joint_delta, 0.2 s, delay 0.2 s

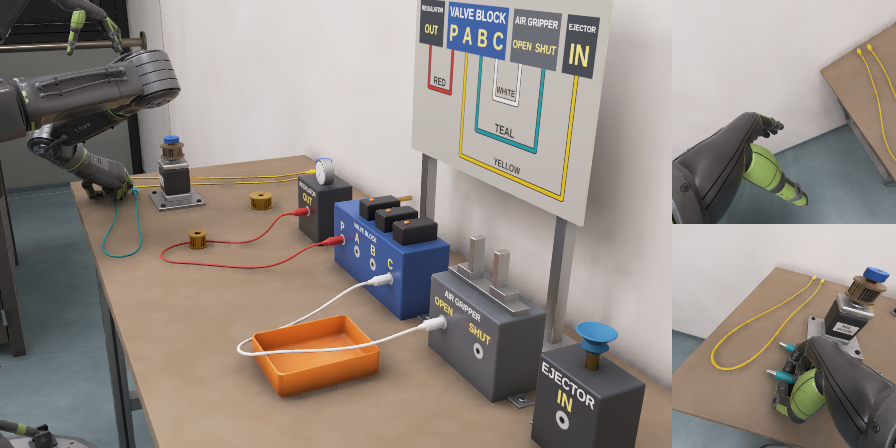R joints 97 -1 -117 125 -140 86 -18, 344 91 -6, 12 40 -91, 96 -27 0, 4, tips 19 32 104, 19 59 106, 7 43 68, -10 40 61, -21 40 55. L joints 82 69 -35 107 79 -106 30, 430 376 286, 0 0 -100, -100 0 0, 96, tips 15 12 123, 21 -106 124, 4 -106 125, -13 -107 122, -28 -104 102. Torso joints 380. Base. Camera -90 -1432 508, 53 77 -36, 82 -57 0

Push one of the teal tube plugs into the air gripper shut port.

R503500503500505501498496t500506500i501494499m500500496r500501497l500501497 B500500500
